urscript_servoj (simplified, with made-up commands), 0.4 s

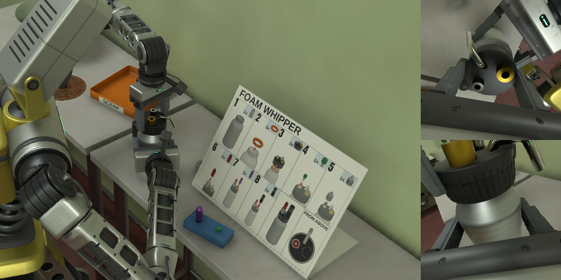R joints 42 33 -65 120 73 -26 160, 351 100 107, 13 97 -19, 99 -13 0, 78. L joints 107 35 -87 116 108 -95 -161, 351 97 179, 0 0 -100, -89 -45 0, 70. Torso joints 426. Base. Camera -15 -1306 1262, 28 74 -62, 95 -31 5
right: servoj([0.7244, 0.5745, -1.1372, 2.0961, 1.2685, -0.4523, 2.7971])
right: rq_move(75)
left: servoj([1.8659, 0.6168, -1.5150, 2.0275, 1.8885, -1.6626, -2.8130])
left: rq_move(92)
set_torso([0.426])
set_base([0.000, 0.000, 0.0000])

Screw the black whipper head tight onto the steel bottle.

right: servoj([0.7265, 0.5743, -1.1379, 2.0959, 1.2714, -0.4539, 2.7966])
right: rq_move(98)
left: servoj([1.8691, 0.6160, -1.5122, 2.0245, 1.8928, -1.6661, -2.8140])
left: rq_move(51)
